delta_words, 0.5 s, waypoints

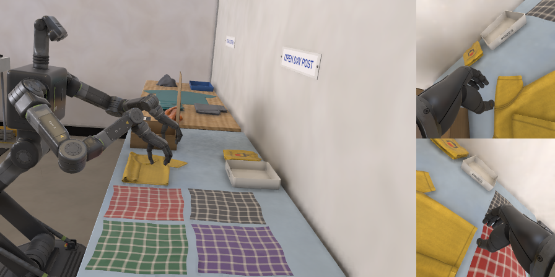R -158 568 1547, 7 100 1, 99 -7 10, 40, tips 15 19 125, 21 74 125, 4 74 125, -13 75 121, -28 77 109. L -134 568 1850, 6 100 0, -99 6 -10, 41, tips 15 -19 125, 21 -75 125, 4 -75 125, -12 -75 122, -27 -77 109. Base. Camera 674, 3 28 96, 100 -10 0

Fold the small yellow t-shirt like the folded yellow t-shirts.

R right 37 down 18 away 3 tipleft 3 open 1t500500499i500500500m500500500r500500500l500500500 L right 58 down 19 near 11 tipleft 3 open 1t500500500i500499500m500500500r500500500l500500500 B500500500
